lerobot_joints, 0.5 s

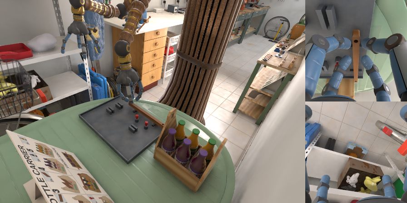R joints 57 46 -73 97 47 -102 39, 695 -332 942, 8 6 -100, 98 -21 7, 195, tips 0 -110 179, 109 0 179, 0 109 179, -109 0 179. L joints -62 79 127 90 -96 -48 31, 592 107 796, -5 28 -96, -58 -79 -20, 36, tips 0 28 179, 27 0 179, 0 -28 179, -28 0 179. Torso joints 454. Base. Camera 1031 762 1384, -54 -59 -60, -78 62 10
{"right_j1.pos": 57.1, "right_j2.pos": 46.4, "right_j3.pos": -73.2, "right_j4.pos": 97.4, "right_j5.pos": 47.1, "right_j6.pos": -101.7, "right_j7.pos": 38.7, "right_grip.pos": 100, "right_thumb_x.pos": 0.0, "right_thumb_y.pos": -109.6, "right_thumb_z.pos": 178.9, "right_index_x.pos": 109.4, "right_index_y.pos": 0.0, "right_index_z.pos": 179.0, "right_middle_x.pos": 0.0, "right_middle_y.pos": 109.4, "right_middle_z.pos": 179.0, "right_ring_x.pos": -109.4, "right_ring_y.pos": 0.0, "right_ring_z.pos": 179.0, "left_j1.pos": -62.3, "left_j2.pos": 78.9, "left_j3.pos": 126.8, "left_j4.pos": 90.0, "left_j5.pos": -95.5, "left_j6.pos": -48.2, "left_j7.pos": 31.1, "left_grip.pos": 19, "left_thumb_x.pos": 0.0, "left_thumb_y.pos": 28.1, "left_thumb_z.pos": 179.1, "left_index_x.pos": 27.4, "left_index_y.pos": 0.1, "left_index_z.pos": 178.7, "left_middle_x.pos": 0.1, "left_middle_y.pos": -27.9, "left_middle_z.pos": 178.7, "left_ring_x.pos": -27.7, "left_ring_y.pos": 0.2, "left_ring_z.pos": 178.8, "t1.pos": 453.6, "forward.pos": 0.0, "left.pos": 0.0, "turn_left.pos": 0.0}

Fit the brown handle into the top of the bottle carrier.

{"right_j1.pos": 57.1, "right_j2.pos": 46.4, "right_j3.pos": -73.2, "right_j4.pos": 97.4, "right_j5.pos": 47.1, "right_j6.pos": -101.6, "right_j7.pos": 38.7, "right_grip.pos": 100, "right_thumb_x.pos": 0.0, "right_thumb_y.pos": -109.6, "right_thumb_z.pos": 178.9, "right_index_x.pos": 109.4, "right_index_y.pos": 0.0, "right_index_z.pos": 179.0, "right_middle_x.pos": 0.0, "right_middle_y.pos": 109.4, "right_middle_z.pos": 179.0, "right_ring_x.pos": -109.4, "right_ring_y.pos": 0.0, "right_ring_z.pos": 179.0, "left_j1.pos": -61.2, "left_j2.pos": 76.2, "left_j3.pos": 127.9, "left_j4.pos": 86.4, "left_j5.pos": -95.3, "left_j6.pos": -46.9, "left_j7.pos": 32.7, "left_grip.pos": 19, "left_thumb_x.pos": 0.0, "left_thumb_y.pos": 28.0, "left_thumb_z.pos": 179.1, "left_index_x.pos": 27.8, "left_index_y.pos": 0.1, "left_index_z.pos": 178.7, "left_middle_x.pos": 0.1, "left_middle_y.pos": -28.1, "left_middle_z.pos": 178.7, "left_ring_x.pos": -27.5, "left_ring_y.pos": 0.2, "left_ring_z.pos": 178.4, "t1.pos": 454.0, "forward.pos": 0.0, "left.pos": -0.1, "turn_left.pos": 0.0}
